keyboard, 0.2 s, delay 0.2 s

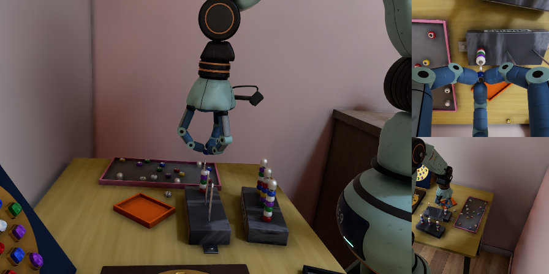R 20 206 579, 0 100 0, -40 0 -91, 9, tips 0 -12 133, 11 6 133, -11 6 133. Base. Camera 1150, 3 29 96, 100 -9 0

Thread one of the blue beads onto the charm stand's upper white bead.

> f8 x4
